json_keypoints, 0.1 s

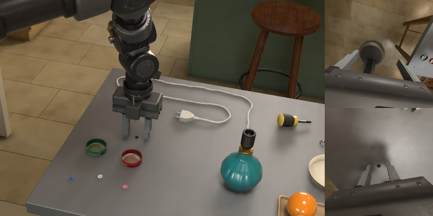R 473 -525 12, 0 0 -100, 0 -100 0, 40. L 454 -50 278, 0 0 -100, 0 -100 0, 110. Camera -395 -759 739, 80 16 -58, 23 -97 5
{"right": {"points": [472.7, -524.5, 132.1, 472.7, -494.8, 12.0, 472.8, -555.1, 12.3]}, "left": {"points": [454.5, -50.4, 398.2, 454.4, -115.4, 278.2, 454.4, 14.6, 278.3]}}

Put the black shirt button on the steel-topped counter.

{"right": {"points": [472.8, -524.5, 137.8, 472.8, -495.1, 17.6, 472.9, -555.3, 18.0]}, "left": {"points": [454.6, -50.5, 398.2, 454.6, -115.5, 278.2, 454.5, 14.5, 278.2]}}
